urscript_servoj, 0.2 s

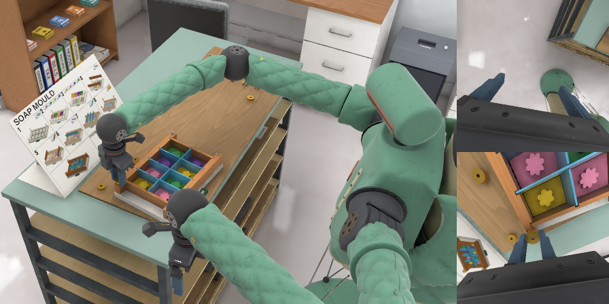R joints 96 9 -93 76 -84 89 1, 840 165 87, 0 0 -100, -92 40 0, 25. L joints 24 116 -8 128 119 -88 31, 467 509 263, 0 0 -100, 0 -100 0, 110. Torso joints 516. Base. Camera 202 1159 1289, 20 -70 -68, -95 -32 5
servoj([1.6816, 0.1514, -1.6248, 1.3347, -1.4625, 1.5562, 0.0204]) # right
rq_move(197) # right
servoj([0.4105, 2.0204, -0.1364, 2.2393, 2.0759, -1.5430, 0.5381]) # left
rq_move(0) # left
set_torso([0.516])
set_base([0.000, 0.000, 0.0000])

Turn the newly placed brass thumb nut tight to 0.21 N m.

servoj([1.6900, 0.1541, -1.6375, 1.3422, -1.4580, 1.5435, 0.5140]) # right
rq_move(255) # right
set_base([0.000, 0.000, 0.0001])
